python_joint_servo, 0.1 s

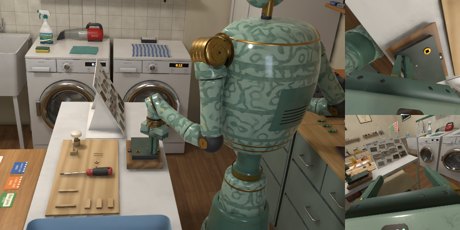R joints -35 22 8 116 -78 37 -103, 332 -237 196, 80 58 -14, 58 -81 -1, 110. L joints -13 -2 12 119 49 -131 146, 259 297 71, 0 0 -100, 93 36 0, 8. Torso joints 487. Base. Camera -981 1098 910, 74 -53 -41, -56 -83 6
right.servo_j([-0.603, 0.385, 0.131, 2.033, -1.359, 0.645, -1.796])
right.gripper.move(0.110)
left.servo_j([-0.226, -0.039, 0.217, 2.074, 0.849, -2.283, 2.554])
left.gripper.move(0.008)
torso.move(0.487)
base.move(0.000, 0.000, 0.000)

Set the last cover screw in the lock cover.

left.servo_j([-0.233, -0.002, 0.192, 2.074, 0.879, -2.280, 2.496])
left.gripper.move(0.006)
